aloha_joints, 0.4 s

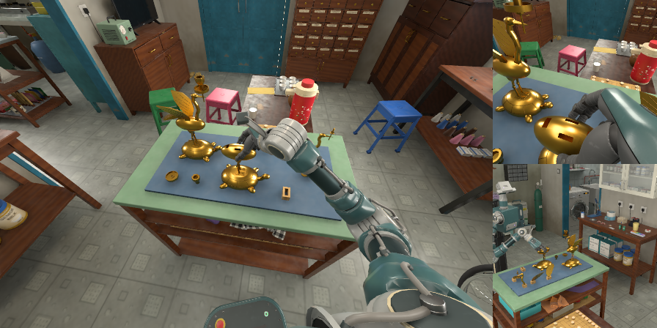R joints 35 36 -30 124 33 -84 76, 544 -70 174, 19 53 -83, 95 -31 2, 50, tips 16 13 125, 24 77 126, 6 78 125, -10 43 56, -22 41 51. Torso joints 648. Base. Camera 130 -17 586, 64 -11 -76, -18 -98 0
[0.607, 0.626, -0.516, 2.168, 0.571, -1.459, 1.334, 0.52, 0.016, 0.013, 0.125, 0.024, 0.077, 0.126, 0.006, 0.078, 0.125, -0.010, 0.043, 0.056, -0.022, 0.041, 0.051, 0.648, 0.000, 0.000, 0.000]

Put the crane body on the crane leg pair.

[0.607, 0.626, -0.517, 2.166, 0.574, -1.461, 1.333, 0.71, 0.016, 0.003, 0.125, 0.024, 0.091, 0.126, 0.006, 0.090, 0.126, -0.010, 0.042, 0.060, -0.022, 0.041, 0.053, 0.647, 0.000, 0.000, 0.000]
